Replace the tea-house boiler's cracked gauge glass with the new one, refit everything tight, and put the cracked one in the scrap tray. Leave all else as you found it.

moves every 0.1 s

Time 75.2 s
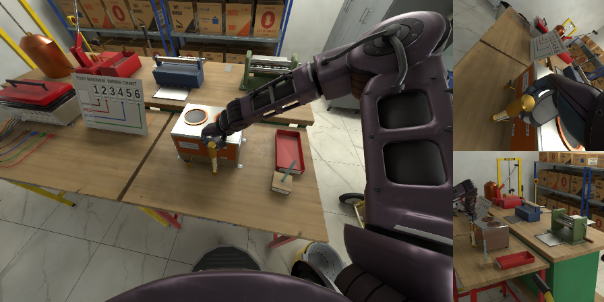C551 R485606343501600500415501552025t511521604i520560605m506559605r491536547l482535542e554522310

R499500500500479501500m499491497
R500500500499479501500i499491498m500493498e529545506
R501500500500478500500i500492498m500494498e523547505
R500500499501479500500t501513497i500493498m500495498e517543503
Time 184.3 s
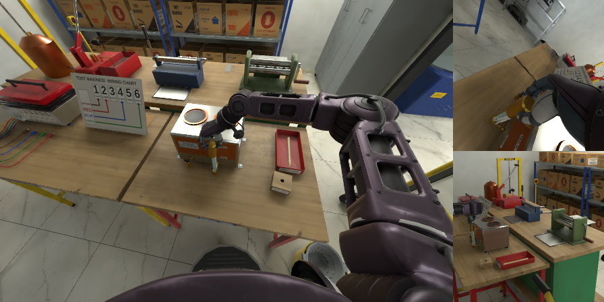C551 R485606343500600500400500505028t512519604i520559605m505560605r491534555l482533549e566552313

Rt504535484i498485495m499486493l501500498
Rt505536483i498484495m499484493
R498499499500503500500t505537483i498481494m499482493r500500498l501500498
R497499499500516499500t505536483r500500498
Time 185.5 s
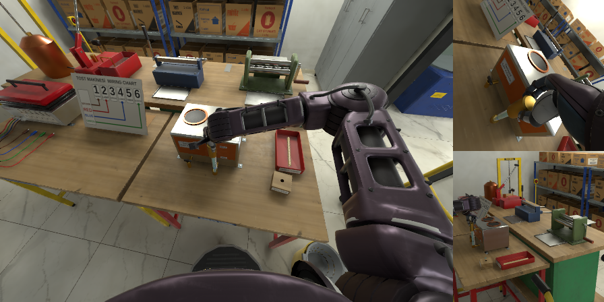C551 R484606343500600500465500594024t511521604i521557604m504558604r492534549l482534544e558547315

R498499500501536500500e464474505
R498499500501527499500e469474502
R499499500500522499500r499501499e471475499
R499499501500521499500e471476498
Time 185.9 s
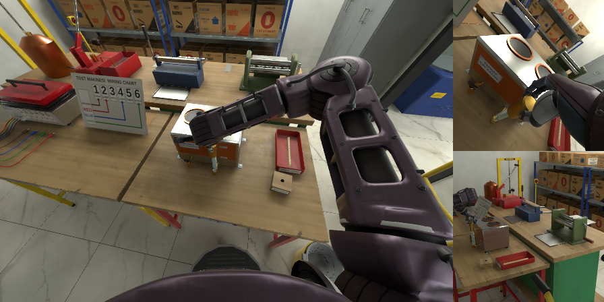C551 R484606343500600500511500599024t510522604i521557604m504559604r492535548l482535543e546537317

R499499500500521499500e472479497
R499500500500522499500t510537481i496483494r500501499e471481496
R500500500500522500500e470481494
R500499500500521500500t512536482e470481492
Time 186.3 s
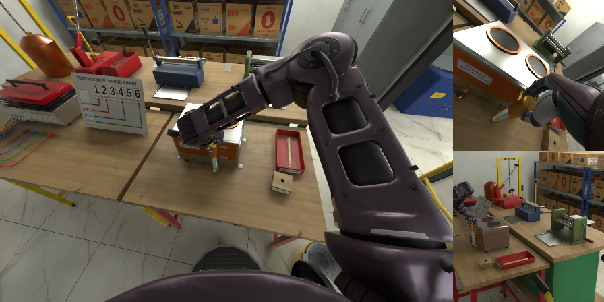C551 R484606343500600500539500592024t507522604i520557604m504559605r491536547l482535543e535529315

R500499500500521500500
R500499500500520499500t514537482
R501499500500515500500
R501499499501510500500t515536482e492500499
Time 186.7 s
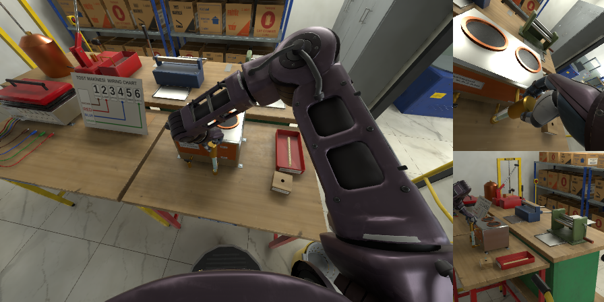C551 R484606343501600500559500581024t506522603i520557604m504559605r491536547l482535543e528527314

R501499499501508500500
R500499499500498500500t517536483m500483493
R499500499499495500500
hold
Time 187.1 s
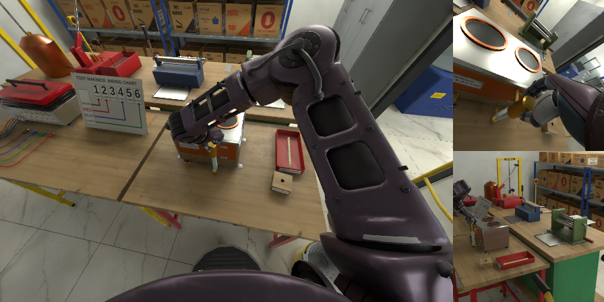C551 R484606343501600500557500582024t508521604i520557605m505559605r491536547l482535543e527527314

hold
Rt517536482
Rt511521493i498490497m500490496
Rt501502500i500499500m500499500
Rt500498500i500502500m500502500
Rt500496500i500504500m500504500
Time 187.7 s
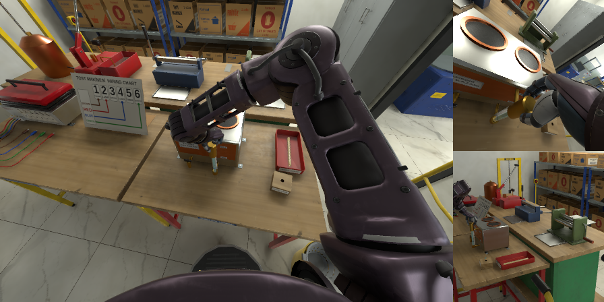C551 R484606343501600500558500582029t507519604i520559605m505561605r491536547l482535543e527527314

R499500499t502491500i500508500m500507500r500500501l500500501
Rt505492500i500508500m500507500r500499503l500499503
R500499499t504496500i500503500m500502500
Rt503501500m500498500r500498505l501499504
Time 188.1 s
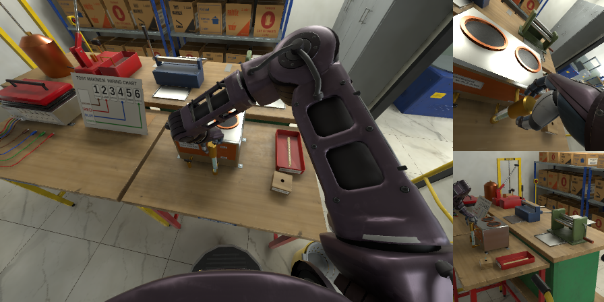C551 R484606343501600500558500581043t511512604i520566605m506567605r492535549l482534545e527527314

R500497499t502491500i500510500m500509500r500500503l500500503
R499493499t501488500i500513500m500512500r500500503
R499485499500499500500r500500503
R499476498499498500500r500500502l500500501
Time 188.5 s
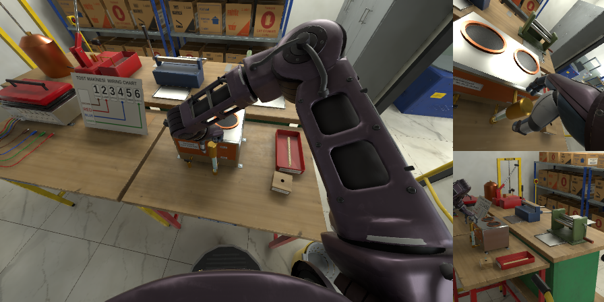C551 R484602343500600500557500582064t512501604i520578605m506577605r492534554l481534548e528525313

R499470495497494501500e506472489
R498470490494486502500r500500501e508463484
R498471484491478502500l501500501e516466484
R497473480488471503500e528478489
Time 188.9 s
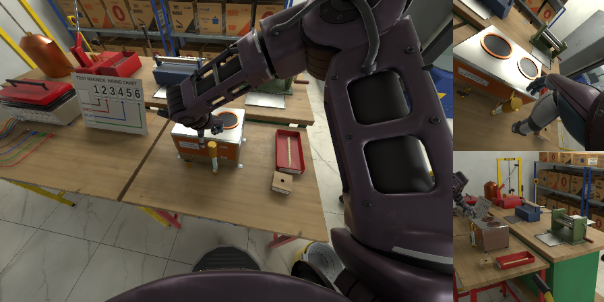C551 R484590339499600490538509592065t512500604i520578605m506578605r492534555l482534549e532513308

R496476478486468504500e534490495
R496478479486468504500l500499501e533497498
R496481482487471503500
R496486486490479502500
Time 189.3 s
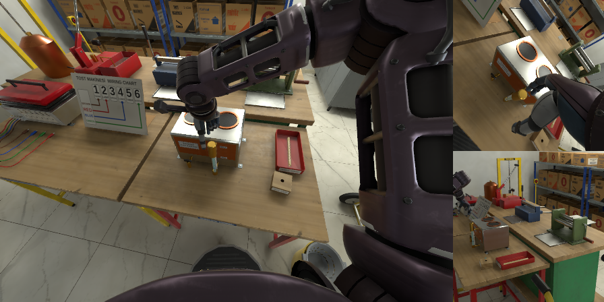C551 R482583331502597474500526597065t512500604i520578605m506578605r492534555l482533550e544510306

R497492491494488501500
hold
R499499499499498500500
hold
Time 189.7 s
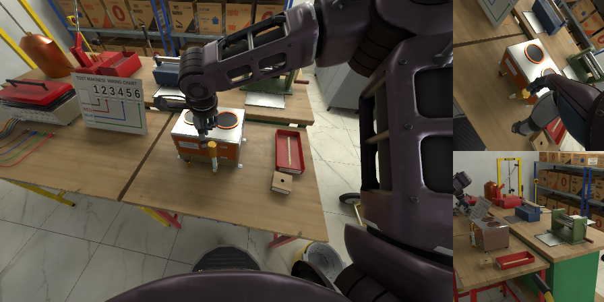C551 R482581329504595469489531594065t512500604i520578605m506578605r492534555l482533550e547511307

hold
hold
hold
hold
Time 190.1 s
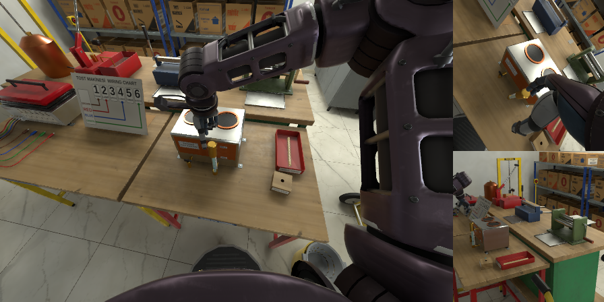C551 R482581329504595469489531594065t512500604i520578605m506578605r492534555l482533550e547511307

hold
hold
hold
hold
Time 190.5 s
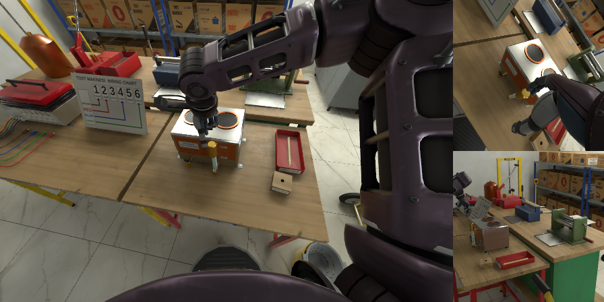C551 R482581329504595469489531594065t512500604i520578605m506578605r492534555l482533550e547511307

done
